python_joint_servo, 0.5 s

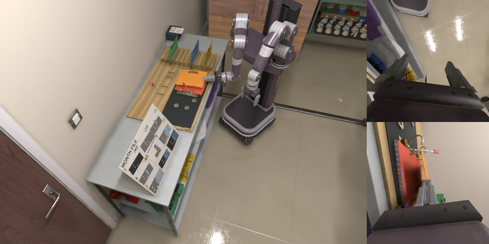R joints -40 45 51 85 79 -86 86, 461 -139 79, 77 -63 -7, 11 2 99, 1. L joints 7 10 38 99 0 33 -7, 403 230 113, 0 0 -100, 0 100 0, 94. Torso joints 685. Base. Camera 1416 864 1482, -34 -47 -81, -75 65 -6
right.servo_j([-0.697, 0.794, 0.888, 1.477, 1.384, -1.503, 1.508])
right.gripper.move(0.001)
left.servo_j([0.116, 0.166, 0.671, 1.727, -0.002, 0.578, -0.115])
left.gripper.move(0.094)
torso.move(0.685)
base.move(0.000, 0.000, 0.000)

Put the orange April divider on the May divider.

right.servo_j([-0.687, 0.833, 0.845, 1.418, 1.379, -1.491, 1.446])
right.gripper.move(0.000)
